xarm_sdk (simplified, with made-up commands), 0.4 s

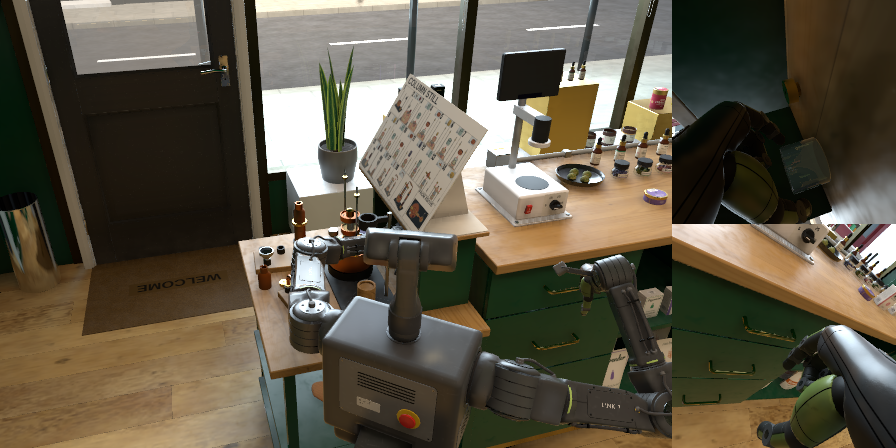R 479 -312 175, 17 3 -98, 97 18 17, 40, tips 15 9 124, 15 85 125, 6 43 74, -10 40 66, -22 40 60. L 756 294 39, 56 66 -50, -77 64 -1, 42, tips 15 -8 124, 15 -86 125, 7 -44 74, -10 -40 66, -21 -39 60. Base. Camera -838 -277 1074, 78 38 -50, 44 -90 -1
right.set_servo_cartesian([478.8, -311.9, 175.4, 170.0, 0.1, 100.5])
right.set_gripper_position(357)
right.move_thumb(14.6, 8.8, 124.3)
right.move_index(14.6, 84.9, 125.4)
right.move_middle(6.2, 43.4, 74.0)
right.move_ring(-9.8, 40.1, 65.9)
right.move_little(-21.8, 39.6, 59.5)
left.set_servo_cartesian([756.4, 294.2, 39.1, -179.2, 60.0, -129.2])
left.set_gripper_position(372)
left.move_thumb(14.9, -7.8, 124.0)
left.move_index(15.1, -86.0, 125.2)
left.move_middle(6.5, -43.5, 73.9)
left.move_ring(-9.7, -40.3, 66.1)
left.move_little(-21.3, -38.9, 59.6)
base.move(0.0, 0.0, 0.0)

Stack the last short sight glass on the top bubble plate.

right.set_servo_cartesian([478.6, -311.9, 175.4, 170.0, 0.1, 100.5])
right.set_gripper_position(359)
right.move_thumb(14.6, 8.2, 124.3)
right.move_index(14.6, 84.8, 125.4)
right.move_middle(6.2, 43.4, 74.1)
right.move_ring(-9.8, 40.0, 65.4)
right.move_little(-21.6, 39.6, 59.6)
left.set_servo_cartesian([755.7, 295.3, 31.4, -179.7, 58.9, -128.6])
left.set_gripper_position(321)
left.move_thumb(14.9, -14.8, 124.0)
left.move_index(15.1, -79.9, 125.2)
left.move_middle(6.5, -43.6, 73.4)
left.move_ring(-9.8, -40.1, 65.3)
left.move_little(-20.7, -39.0, 59.1)
